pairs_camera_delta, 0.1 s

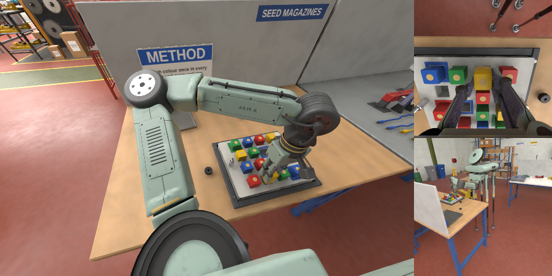R 217 117 463, -1 68 74, -97 17 -17, 33. Base. Camera 497, 0 -68 -74

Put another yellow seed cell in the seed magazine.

position x=-1 y=+11 z=+12 rotation rx=+0.1 ry=+0.1 rz=+0.0 grip=-8 | base forward=+0 left=+0 turn_left=+0.0
